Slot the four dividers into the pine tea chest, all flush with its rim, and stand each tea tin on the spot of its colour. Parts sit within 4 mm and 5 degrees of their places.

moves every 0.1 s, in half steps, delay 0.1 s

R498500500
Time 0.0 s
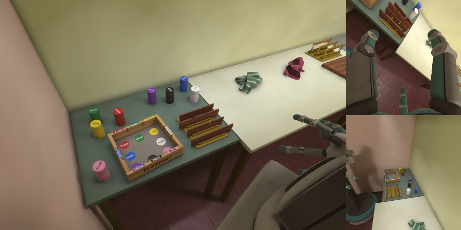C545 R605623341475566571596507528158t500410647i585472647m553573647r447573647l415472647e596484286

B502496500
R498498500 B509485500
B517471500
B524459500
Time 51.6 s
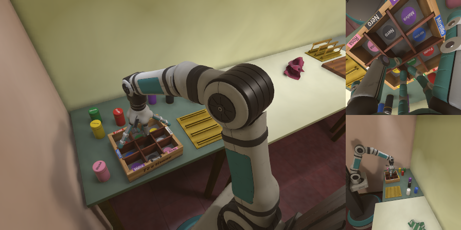C545 R468666388500600500447500585025t500479647i612464630m512516647r488516647l388464630e531559321

Rt500443501i477508515m536550500r464550500l523507515
Rt500449494i479507512m531543494r469543494l521507512
hold
Rt500486495i494502503l506502503
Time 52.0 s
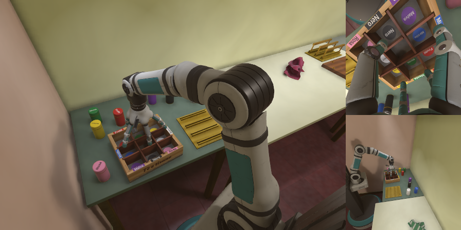C545 R469666388500600500447500585135t500424651i592470644m544561652r456561651l408470644e531559321

hold
hold
Rt500499500
R500498502500502502500t500508500i497501500m499498500r502498500l503501500
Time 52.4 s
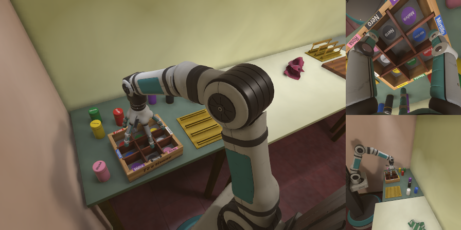C545 R469666388500600500447500585158t500410646i586472646m552572647r448572646l414472646e531559321

R492496512503504504500t500511500i494502500m497495500r504495500l506502500
R480494526507508507500t500512500i491503500m495493500r505492500l509503500
R463494543512514512500t500509500i491503500m494492500r506491500l509503500
R451496557515520518500t500507500i490503500m494492500r506491500l510503500
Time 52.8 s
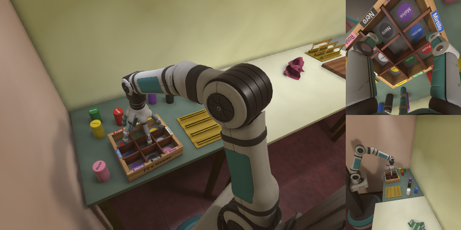C545 R465665392497600504451495587145t500422646i578475647m548566647r452566647l422475647e529560323

R443496567518522521500t500505500i490503500m493491500r506491500l510503500
R439498572518524523500t500504500i489503500m493491500r507491500l511503500
R437498572518524523500t500504500i489503500m493491500r507491500l511504500
R439498572519524525500t500506500i489504500m494491500r507491500l511504500
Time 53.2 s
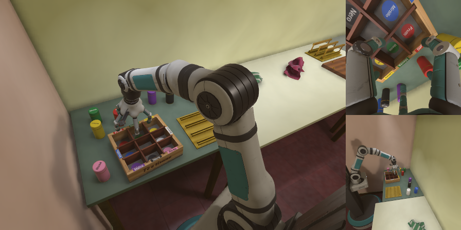C545 R452665407484597517468479592123t500429647i566478647m540556647r460555647l434478647e524564328

R439498570519522525500t500507500i489504500m494491500r507491500l511504500
R442498565517520526500t500508500i489504500m493491500r507490500l511504500
R451498557512518522500t500508500i489504500m493491500r507490500l511504500
R463498545509514519500t500508500i489504500m493491500r507490500l511504500
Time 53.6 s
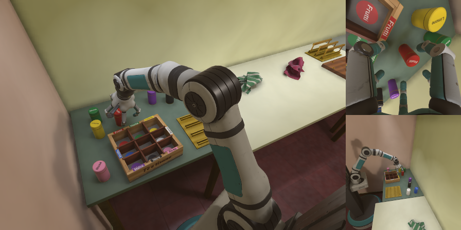C545 R440665420473592530485465593103t500436647i555482647m534547647r467546647l445482647e520567332

R475498531508508513500t500508500i489504500m493490500r507490500l511503500
R487498517505504507500t500509500i488503500m493490500r506491500l512503500
R495496507t500510500i495501500m497495500r503496500l505501500
R500498502500500502500t500511500i495501500m497496500r502497500l505502500
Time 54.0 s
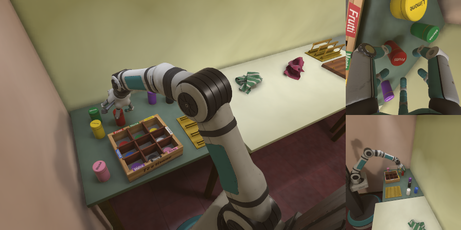C545 R433665427467587537496460591078t500446647i542487647m526536647r475534647l458486647e518570335

R502498500500500502500t500511500i497501500m498497500
Rt500504499i492503498m495493498r505494498l508503498
Rt500501500i499500500m499499500r501500500l501500500
R502504500t500502500r500501500
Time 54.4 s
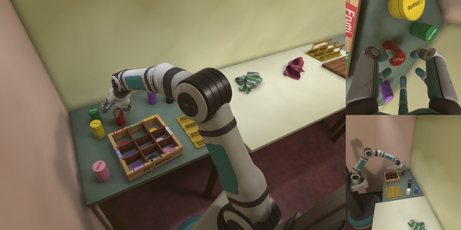C545 R433665428466587537496460591063t500458646i536488647m523531647r477531646l464488647e518570335

R502518500t500505499i494502498m496495498r503495498l506502498
R502534500t500516495i480507492m487483492r512482492l521507492
R502540500t500501500i501500500m501501500r499501500l499500500
R502536500t500498501
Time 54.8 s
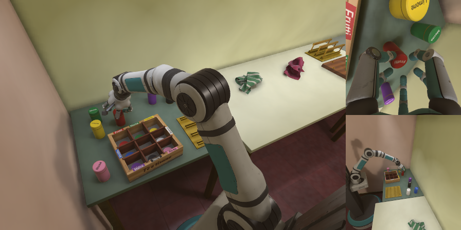C545 R433669428466587537496460591049t500464645i529490644m518525644r482525644l471491644e517571336

R504526499t500494503l486495504
R504516499t500500501i500500502m500500502r500500502l500500502
R502512500t500503501i501499501r502498501l503501501
R502508500t500505500
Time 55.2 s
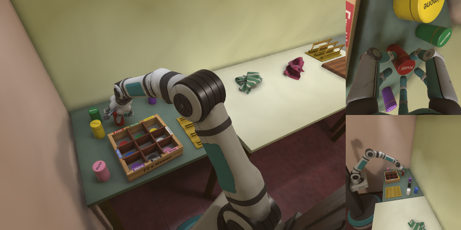C545 R433675428466587537496460591056t500463646i534489647m521529647r479529646l466489647e515573338

R502504500t500505500i502499500m500499500r503496500l505502500
Rt500505500r503496500l505502500
Rt500505500r503496500l506502500
Rt500505500r499500500l506502500
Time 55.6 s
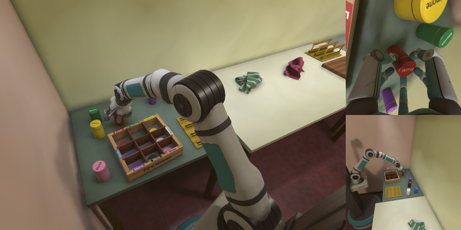C545 R433676428466586537496459591049t500469647i535488647m521528647r482525647l472491647e515574338

R502498500t500500499r499501500l506502500
R502486500t500502499i498501499m498498499r502497499l503501499
R504466497t500506498i491503497m493491496r506491496l508502496
R506438487t500506498r506491496l508502495
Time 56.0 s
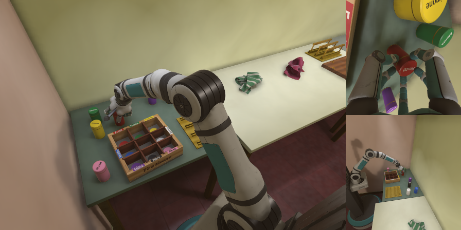C545 R433674428466587537496460591046t500471646i535488647m520527647r482525647l476493647e516573337

R509420472500498500500t500505498i491503497m495493497r506492496l507502496
R517424448500496500500t500504498i493502498m496495498r504495498l506502497
R524438429500494500500t500504498i494502498r503496498l505501498
R528456416500494500500t500496503i505499503m503505503r497505504l494498504
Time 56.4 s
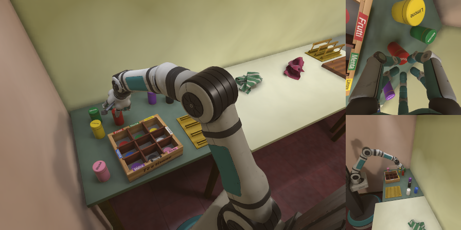C545 R436660420465586536494459591027t500478644i525492643m514519643r489516643l484495642e523564327

R529470410500492500500t500498504i503499504m502503504r498503505l496499505
R528484406498490498500t500499503i502500503m501502503r498502504l497499504
R529494410498492498500t500504500i498501501m499498501r501498501l502501501
R525500424500492500500t500506500i495502500m497496500r503496500l505501500
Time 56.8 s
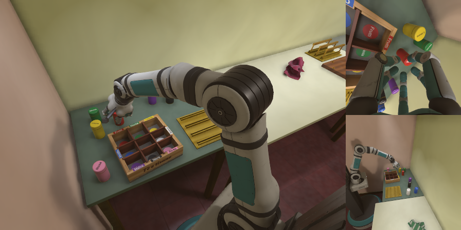C545 R441654403464586535490459591033t500476647i527491647m516522646r486519647l481494646e531558317

R521504444500494500500t500505500i495501500r503496500l505501500
R514508463498496500500t500505500i495501500m497496500r503496500l504501500
R507510481t500505500i495501500m497496500r503495500l505502500
Rt500505500i495502500m497496500r503495500l505502500
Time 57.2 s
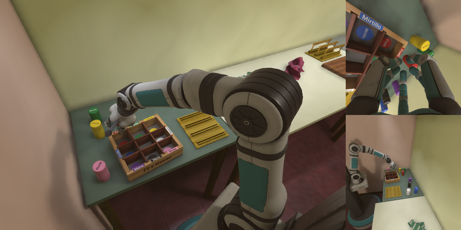C545 R445655390462586533486459590023t500482647i522493647m513518646r489514647l486495647e537555310

R504500497t500505500i495502500m497496500r504495500l505502500
Rt500505500i495502500m497496500r504495500l505502500
Rt500505500i495502500m497496500r504495499l506502501
Rt500506500i495502500m497496500r505493501l507502502
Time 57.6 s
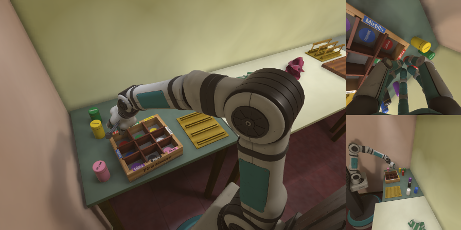C545 R445656389462587533486460590011t500488647i516495647m509513647r493510648l490497648e537555310

Rt500507499i494502500m497496500r505493501
R499498506t500498499i499500500m499499500r499499499l499500498
R495498519500502498500t500493498i503499499m502503499r494507497l493497495
R489498541497504496500t500488500i507498499m504506499r492508496l487495498
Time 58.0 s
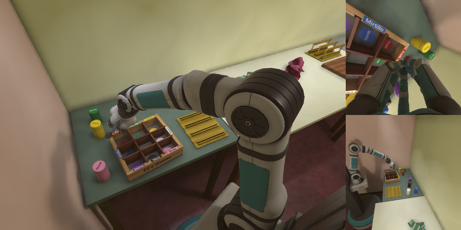C545 R444656390462587533486460590008t500488648i513496648m508510647r495509651l491497651e536555311

R479500567495506497500t500489499i510497500m506509500r491510498l487496498
R472502586495508495500t500489499i511496500m507510500r492510499l487496499
R470504597495508493500t500490499i512496500m507510500r493510499l489497498
R469508599495508493500t500489500i512496500m507510500r493510500l488496499
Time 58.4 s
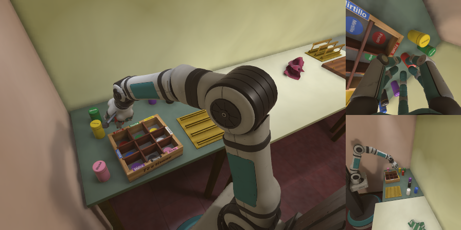C545 R439657405467589531488463592033t500475647i523493647m514519646r486519647l477493647e526561323

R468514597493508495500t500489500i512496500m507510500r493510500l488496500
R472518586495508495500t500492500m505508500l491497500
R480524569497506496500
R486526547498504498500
